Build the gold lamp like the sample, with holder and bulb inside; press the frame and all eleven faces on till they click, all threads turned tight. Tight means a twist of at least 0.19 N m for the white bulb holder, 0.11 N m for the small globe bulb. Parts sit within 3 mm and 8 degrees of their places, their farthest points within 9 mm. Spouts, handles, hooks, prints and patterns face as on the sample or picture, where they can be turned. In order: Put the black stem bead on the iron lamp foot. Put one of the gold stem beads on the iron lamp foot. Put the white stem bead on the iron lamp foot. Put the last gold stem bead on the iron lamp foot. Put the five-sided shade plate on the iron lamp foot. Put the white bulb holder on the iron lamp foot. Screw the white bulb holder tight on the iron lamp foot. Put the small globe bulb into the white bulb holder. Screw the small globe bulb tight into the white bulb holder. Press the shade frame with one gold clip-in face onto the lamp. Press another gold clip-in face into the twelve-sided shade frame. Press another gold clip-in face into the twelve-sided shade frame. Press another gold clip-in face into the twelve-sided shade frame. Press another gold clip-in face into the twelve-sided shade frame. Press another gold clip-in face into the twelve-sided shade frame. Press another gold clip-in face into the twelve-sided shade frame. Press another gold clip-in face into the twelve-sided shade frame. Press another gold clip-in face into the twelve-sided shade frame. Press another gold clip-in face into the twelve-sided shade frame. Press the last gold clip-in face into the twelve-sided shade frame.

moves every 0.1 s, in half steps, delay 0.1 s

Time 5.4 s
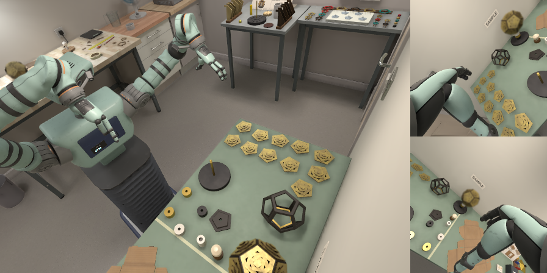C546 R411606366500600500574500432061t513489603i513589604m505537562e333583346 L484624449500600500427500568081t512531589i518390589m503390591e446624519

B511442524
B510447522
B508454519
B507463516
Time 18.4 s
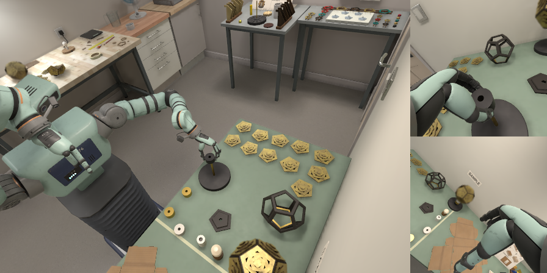C546 R400606342500600500580500440061t513489603i513589604m505537562e323583312 L475693402498591459400500507036t513486604i518438605m503437605e428672489

L496506499
hold
L498498499
hold
hold
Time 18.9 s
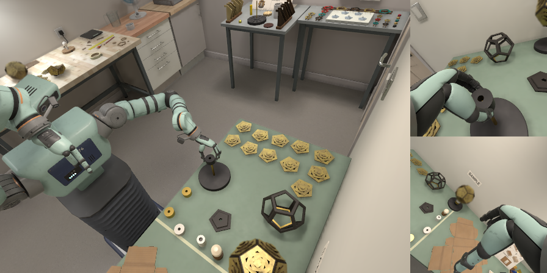C546 R400606342500600500580500440061t513489603i513589604m505537562e323583312 L475695402498591459400500507036t513486604i518438605m503437605e428674489

L496506501
L496520501e493526496
L498540499e489536495
L498558499e485540496
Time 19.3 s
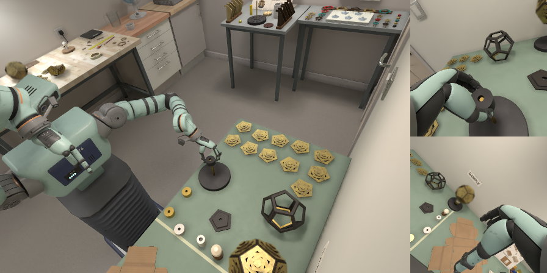C546 R400606342500600500580500440061t513489603i513589604m505537562e323583312 L475698402498591459400500507036t513486604i518438605m503437605e427676489

L498564499e483544495
L498566499500500500500
L496566499
L498558499
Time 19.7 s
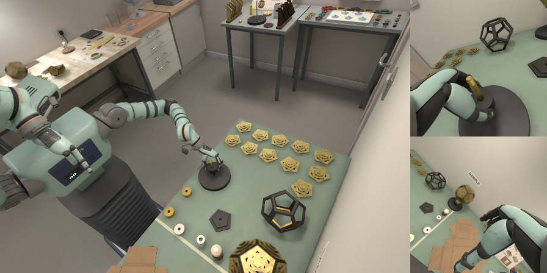C546 R400606342500600500580500440061t513489603i513589604m505537562e323583312 L475714401497591459400500507036t513486604i518438605m503437605e423685488

L498540501
L496520501
hold
L498498499
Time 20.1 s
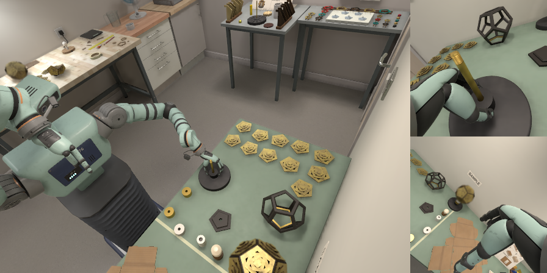C546 R400606342500600500580500440061t513489603i513589604m505537562e323583312 L475722402497591459400500507036t513486604i518438605m503437605e420691488

hold
hold
L498494499t500493499i500504500m500502500
L498492501t500498500i500501500m500501500
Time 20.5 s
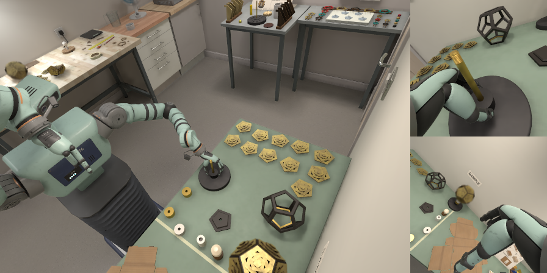C546 R400606342500600500580500440061t513489603i513589604m505537562e323583312 L475722402497591459400500507036t513486604i518438605m503437605e420691488

L498492501t500501500i500499500m500499500
Lt500502500i500499500
Lt500502500i500498500m500498500
L498494499t500502500i500498500m500497500
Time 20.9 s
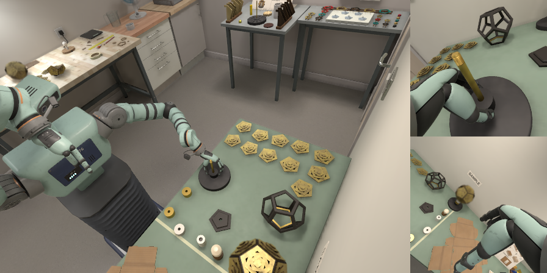C546 R400606342500600500580500440061t513489603i513589604m505537562e323583312 L475721402497591459400500507039t513487604i518436605m503435605e420691488

L497490503t500505500i500494500m500494500
L498480508t500501500i500497500m500498500
L496456520t500506500i500493500m500494500
L490438535499504502500m500495500
